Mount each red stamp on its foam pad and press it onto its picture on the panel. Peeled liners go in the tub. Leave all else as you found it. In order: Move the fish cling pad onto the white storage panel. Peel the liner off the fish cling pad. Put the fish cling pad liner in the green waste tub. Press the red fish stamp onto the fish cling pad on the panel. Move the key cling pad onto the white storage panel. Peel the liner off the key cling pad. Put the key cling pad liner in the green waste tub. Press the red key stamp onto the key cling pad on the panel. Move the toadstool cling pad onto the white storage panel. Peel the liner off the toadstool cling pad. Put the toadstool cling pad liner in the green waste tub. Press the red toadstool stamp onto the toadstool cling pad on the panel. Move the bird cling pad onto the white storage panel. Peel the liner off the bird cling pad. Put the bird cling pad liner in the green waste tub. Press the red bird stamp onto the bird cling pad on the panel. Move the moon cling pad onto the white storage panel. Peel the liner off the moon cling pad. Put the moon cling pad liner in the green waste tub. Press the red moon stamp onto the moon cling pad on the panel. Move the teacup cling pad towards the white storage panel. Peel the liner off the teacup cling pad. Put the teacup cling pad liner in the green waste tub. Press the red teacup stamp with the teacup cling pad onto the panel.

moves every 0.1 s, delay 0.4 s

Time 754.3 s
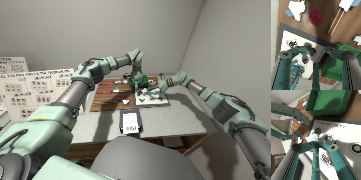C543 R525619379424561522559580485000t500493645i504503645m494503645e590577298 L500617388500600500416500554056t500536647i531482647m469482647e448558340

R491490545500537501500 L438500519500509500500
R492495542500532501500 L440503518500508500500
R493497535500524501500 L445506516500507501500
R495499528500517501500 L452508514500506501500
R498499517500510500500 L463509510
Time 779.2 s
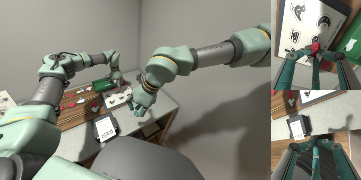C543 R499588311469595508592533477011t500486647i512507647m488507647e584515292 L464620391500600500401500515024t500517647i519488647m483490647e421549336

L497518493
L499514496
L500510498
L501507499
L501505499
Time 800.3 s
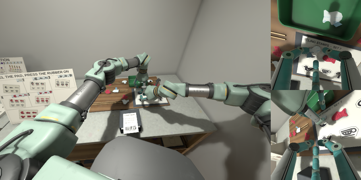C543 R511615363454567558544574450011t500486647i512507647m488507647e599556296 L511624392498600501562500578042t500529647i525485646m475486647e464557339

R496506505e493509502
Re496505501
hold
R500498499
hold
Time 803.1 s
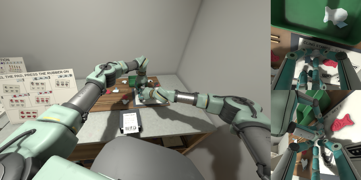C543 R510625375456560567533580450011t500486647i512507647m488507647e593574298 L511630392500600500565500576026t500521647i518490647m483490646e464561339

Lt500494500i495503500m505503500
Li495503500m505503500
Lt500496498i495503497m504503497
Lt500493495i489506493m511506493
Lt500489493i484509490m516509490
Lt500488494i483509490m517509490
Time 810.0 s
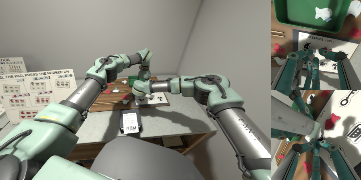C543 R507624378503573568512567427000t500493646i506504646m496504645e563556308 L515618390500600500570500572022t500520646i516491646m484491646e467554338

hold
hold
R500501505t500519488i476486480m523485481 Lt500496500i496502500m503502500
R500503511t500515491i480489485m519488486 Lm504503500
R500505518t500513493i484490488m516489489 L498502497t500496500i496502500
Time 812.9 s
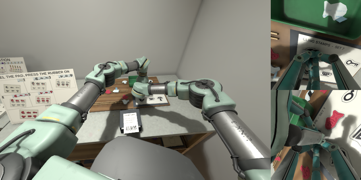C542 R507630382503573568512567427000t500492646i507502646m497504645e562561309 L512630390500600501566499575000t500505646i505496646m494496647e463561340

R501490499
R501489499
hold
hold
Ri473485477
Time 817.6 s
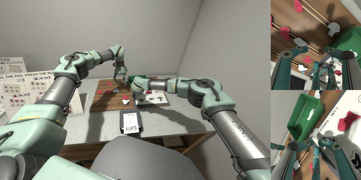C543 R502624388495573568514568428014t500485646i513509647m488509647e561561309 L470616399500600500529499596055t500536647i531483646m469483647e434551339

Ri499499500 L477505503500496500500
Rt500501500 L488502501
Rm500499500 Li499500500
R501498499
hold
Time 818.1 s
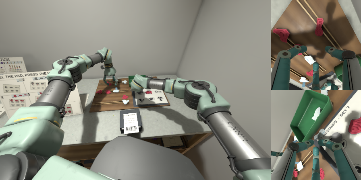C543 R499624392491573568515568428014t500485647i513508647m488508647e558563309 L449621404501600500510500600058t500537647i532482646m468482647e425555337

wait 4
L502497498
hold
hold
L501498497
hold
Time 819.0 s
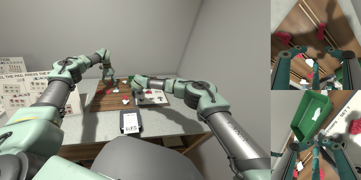C543 R499624392491573568515568429012t500486647i512507647m488507647e558563309 L447622404501600500509500600057t500536647i531482646m468482647e425556337

hold
R500503501
R500508504
R499513508
R499513510
R498511509
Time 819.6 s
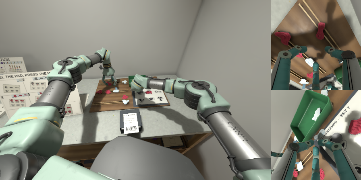C543 R499624392491573568515568429012t500486647i512507647m488507647e558563309 L448622404501600500509500600057t500536647i531482646m468482647e425556337

R500507507
R500504503
hold
hold
Rt500504500i496497500m504498500
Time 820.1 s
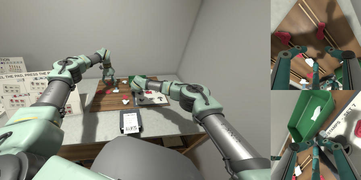C543 R499629396491573568515568428012t500486647i512507647m488507647e554567309 L448622404501600500509500600057t500536647i531482646m468482647e425555337

Rt500505500i495497500
Rt500505500i495497500m504498500
Rt500505500i494497499m505497500
Rt500505500i495497499m505497500
Rt500503499i496497498m504498498
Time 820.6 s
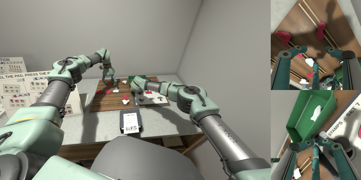C543 R499630397491573568515568429011t500487647i512507647m488507647e553569308 L448622404501600500509500600057t500536647i531482646m468482647e425555337

Rt500508495i488493492m511493492
Rt500514491i481490486m518489486
Rt500516489i478489483m521488483
Ri480491486
Rt500517489i481490485m519487485
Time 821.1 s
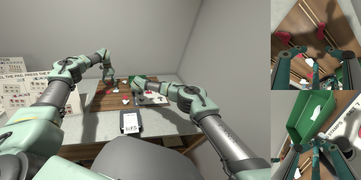C543 R499630397491573568515568429000t500492647i507504648m492505648e553569308 L448622404501600500509500600057t500536647i531482646m468482647e425555337

Rt500518489i480490485m519487484
hold
Rm520486484
hold
Ri479490484
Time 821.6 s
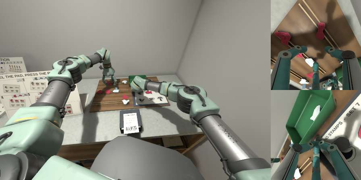C543 R499630397491573568515568429000t500493646i503500644m496504645e553569308 L448622404501600500509500600057t500536647i531482646m468482647e425556337

Rt500514492i486494491m514489490
R501498497t500507496i494499497m505494496
Rt500503498i499503500m500497499
Rt500503498
Rm501497498
Rt500502498m502498498
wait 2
R501489494499498500500t500501500i501502501m500500501 Lt500492500i493504500m508504500
R502480488499496499500t500493501i509506502m494504501 Lt500488500i490506500m511506500
R503467481498492498500t500494500 Lt500488500i490506500m511506500
R504461473497489497500i507504501e526465501 Lt500488500i490506500m511507500
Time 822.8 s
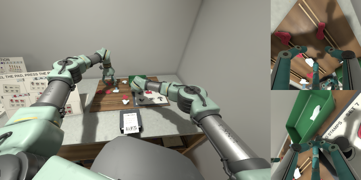C543 R499630397491573568515568429000t500490646i505503645m492504646e553569308 L448622404501600500509500600057t500536647i531482646m468482647e425555337

R504458461495484496500m498501500 Lt500488500i490506500m511507500
R503460449493480495500 L502498497501499501500t500497499i497502499m504503498
R501465438492476494500t500501501i500499500m501500500 L510497495503500501500t500490496i487507494m513508493
R500468433491474494500t500501501 L520496491506501501500t500499499i497501499m502501499
R499472430491471493500t500501500 L532495487511502500500t500491496i489506495m511506495
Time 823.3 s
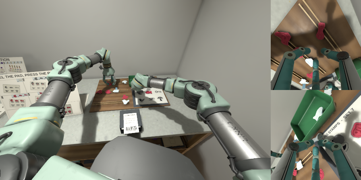C543 R499622392488574566521567429014t500485646i512508647m487507647e559561309 L448622404501600500509500600032t500523647i521488647m479488647e425555337

R499473429490470493500 L541494483516503500500t500486493i484509490m517509490e478504493
R499473430490470493500i499499500m501500500 L551495480523505500500t500501502i502499502m498499502e480507493
R499473431490470493500 L559496478527506500500t500502502i500500501m500500501
R499474431490471493500 L563500479530506499500t500506504i506496505m494496505
R498474431490471493500 L564504481529506499500t500498499i498501499m503501499
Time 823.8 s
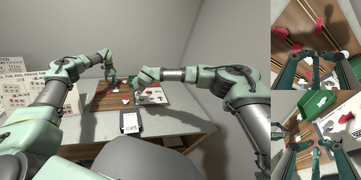C543 R499608368475582552549557434014t500485647i513508647m487507647e575544305 L452621403500600505509495599009t500513644i511494644m490494644e421554336

R498475431491474494500 L558507485525505498500t500502502i503498503m496497503
R498475434492476494500 L551509488519504499500
R498478440493480495500 L539508492512503499500i503498502
R498480447494484496500 L529506494
R499484457495489497500 L517503496m499500500
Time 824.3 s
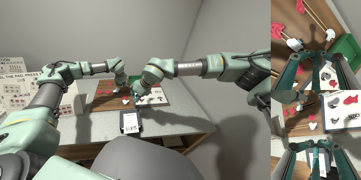C543 R498598340467590528578543454013t500485647i512507647m488507647e583532300 L475621397501591541517459590007t500512646i510494645m491495645e416558334

R499487467497492498500 L509501497501500500500
R500492479
hold
hold
hold
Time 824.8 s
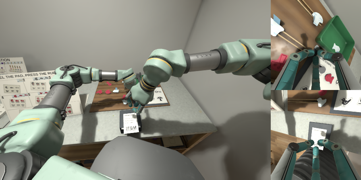C543 R497590316468594511590534474012t500485647i512507647m488507647e584524297 L491624394504583556520444581011t500514647i512493647m488493647e424562337

hold
hold
L500498499
L500498500
hold
hold
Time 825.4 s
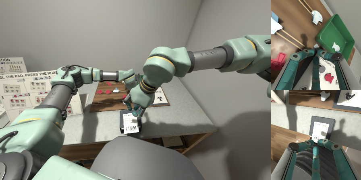C543 R497588311469595508592532477012t500485647i512507647m488507647e584523296 L492625394504582557520444580012t500514647i512493647m488493647e424562337

hold
L500503502498500494500
L500507505496501490500
L499511508496500488500
L500512508497501491500
L501511507499500495500
L502508505t500495500i496502500m504502500
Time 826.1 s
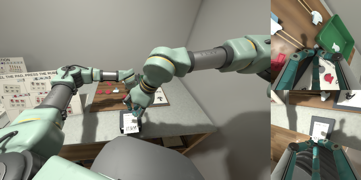C543 R497588311469595508592532477012t500485647i512507647m488507647e584523296 L492625394505582556519444580012t500514647i512493647m488493647e424563337

L502504502t500494500
L502501499t500494500i496503500m505503500
L500499496t500494500i495503500m505503500
L500497495t500499500i500501500m503502500
Lt500492495i491506494m509505494
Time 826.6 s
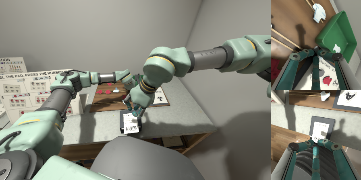C543 R497588311469595508592532477012t500485647i512507647m488507647e584523296 L492630397515584553513446583011t500513647i512493647m489493647e421569335

Lt500485490i482511487m517510487
Lt500479486i476514481m522514481
Lt500481488i478514483m519513484
Lt500483490i481512486m518512486
Lt500487493i485510490m514509490
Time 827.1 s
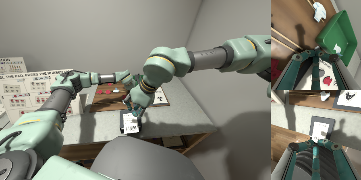C543 R497588311469595508592532477012t500485647i512507647m488507647e584523296 L492630397515583553513445583002t500508648i508495647m494496647e421569335

hold
hold
L500491495
L500483492
L500470491
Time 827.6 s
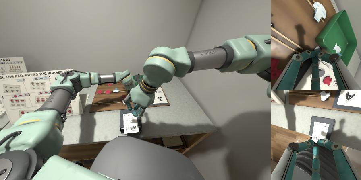C543 R497588311469595508592532477012t500485647i512507647m488507647e584523296 L492630397515584553513445583000t500507646i506496646m495496645e421569335

L501461496499500500500
L505457512495500502500
L510460529491500503500
L513473541489500503500
R501499499 L514487545489500503500
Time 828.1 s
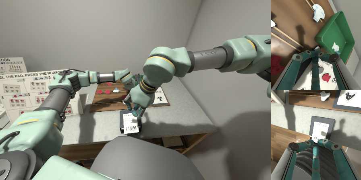C543 R497588311469595508592532477012t500485647i512507647m488507647e584523296 L492626395515583553513445583000t500507646i506496646m495496645e420567335

L512501543490500503500
L510514535492500502500t500485491i482511487m516511488
L507526524494500502500t500483489i480512485m518512485
L504531513t500481488i478513483m520513483
L502527506499500501500t500486492i483510488m516510488
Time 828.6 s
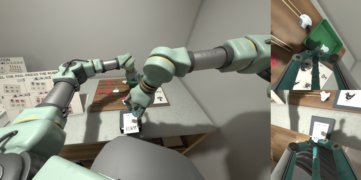C543 R497588311469595508592532477012t500485647i512507647m488507647e584523296 L495614406512589543515455588000t500507646i507496646m495496645e431558339

L500517502t500495498i494504497m506504497
Lt500501500i501500500m499500500
Lt500502500i502499500m498499500
Lt500503499i503499499m497499499
Lt500504500i503498500m496498500
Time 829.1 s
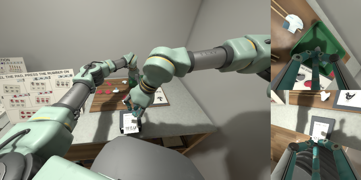C543 R497588311469595508592532477012t500485647i512507647m488507647e584522296 L498623416510593535516464592000t500507646i506496646m496496645e449562340

Lt500508499i505497500m493497500
Lt500507500i505498501m494497501
Lt500504500m495498501
hold
Li501499500
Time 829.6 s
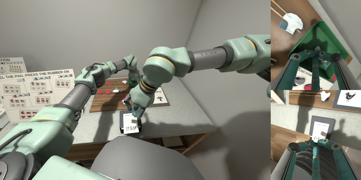C543 R497588311469595508592532477012t500485647i512507647m488507647e584522296 L498625417510593535516464592005t500511646i509494646m492494645e449564340

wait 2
L500491495
L498483492
L494472487
L487468484t500504500i504498500m496498500
L473472481497499500500t500513500i511494500m488494500
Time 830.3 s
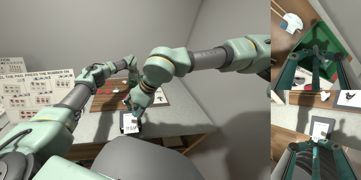C543 R497588311469595508592532477012t500485647i512507647m488507647e584523296 L498625417510593535516464592018t500517647i514491646m486491646e449564340

L457480481494498501500t500518500i516491500m483491500
L442491482490497502500
L435498483487497503500t500508500
L432503486485497503500i504498500
L432506488484496503500m499499500
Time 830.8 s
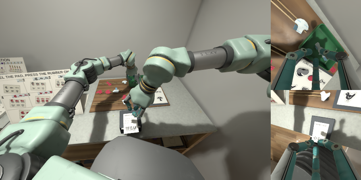C543 R497588311469595508592533477012t500485647i512507647m488507647e584523296 L493615412510593534515464592031t500525647i520488646m480489646e440558340

L433510491484496504500
L437511494485496504500
L444511496488497503500
L452510497491498503500
L462508497494499502500
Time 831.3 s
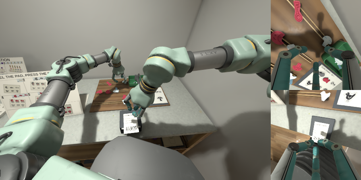C543 R497588311469595508592532477012t500485647i512507647m488507647e584523296 L466616406505598517512483598056t500536647i531482646m469482646e425555337

L471506497496499502500
L483503497
hold
hold
L500498498500500500500
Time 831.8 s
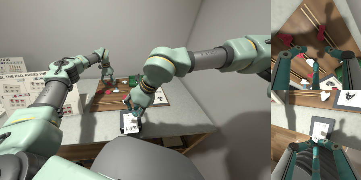C543 R497588311469595508592532477012t500485647i512507647m488507647e584523296 L445621405501600502509498600056t500536647i531482646m469482646e422556336

hold
hold
hold
hold
hold
hold
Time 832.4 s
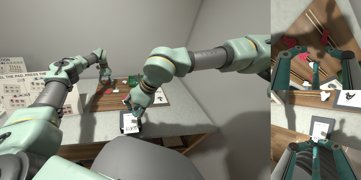C543 R497588311469595508592532477012t500485647i512507647m488507647e584523296 L441622405500600500508500600056t500536647i531482646m469482646e421556336

L501498497
hold
hold
L501498498
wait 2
L500498497
L497498496 B500500497
L493498495500499500500 B500500494
L489498494500498500500 B500500491
L484498493500497500500 B500500489
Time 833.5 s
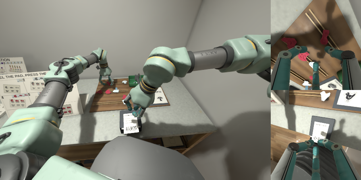C543 R497588311469595508592532477012t500485647i512507647m488507647e584523296 L441622405500600500508500600056t500536647i531482646m469482646e421556336

L481498491500496500500 B500501486
L477498490500496500500 B499501483
L474499488500496500500 B499501481
L471498487500495500500 B500500479
L470498485500495501500 B500501478
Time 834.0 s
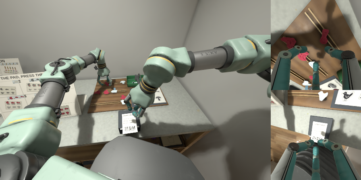C543 R497588311469595508592532477012t500485647i512507647m488507647e584523296 L437622403500600500506500600056t500536647i531482646m469482646e418556335

L468498485500494501500 B500501476
L467499483500494500500 B499501475
L465498482500494500500 B499501475
L466498481500494500500 B499501475
L466497481500494500500 B500501475
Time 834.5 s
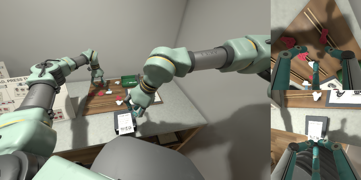C543 R497588311469595508592533477012t500485647i512507647m488507647e584523297 L426622399500600500499500600056t500536647i531482646m469482646e407556330

L467498481500494500500 B500500475
L469498482500494500500 B500501477
L471498482500495500500 B500501478
L473498482500495500500 B500501480
L476499483500496500500 B499500482
